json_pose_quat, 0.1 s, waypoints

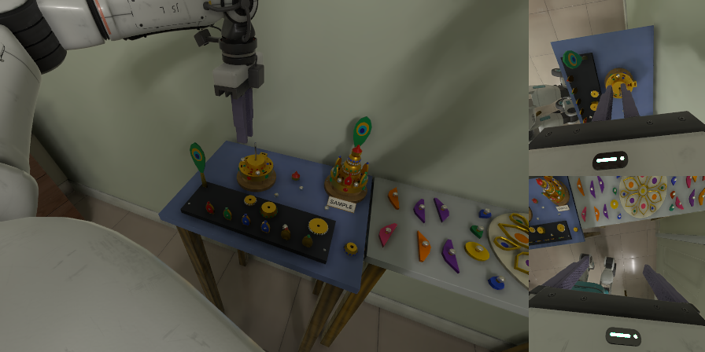R 404 -174 362, 0 0 -100, 0 -100 0, 128. L 485 389 125, 1 -1 -100, 96 29 0, 19. Base. Head 38 43. Camera 135 52 437, 58 46 -68, 62 -78 0
{"right": {"position": [0.404, -0.174, 0.362], "rotation": [0.000, -1.000, 0.000, 0.000], "gripper": 0.128}, "left": {"position": [0.485, 0.389, 0.125], "rotation": [0.004, 0.598, 0.802, -0.001], "gripper": 0.019}, "base": [0.000, 0.000, 0.000], "head": [0.671, 0.746]}

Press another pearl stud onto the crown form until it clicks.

{"right": {"position": [0.404, -0.175, 0.362]}, "left": {"position": [0.479, 0.326, 0.124], "rotation": [0.003, 0.597, 0.802, 0.000]}, "head": [0.666, 0.745]}
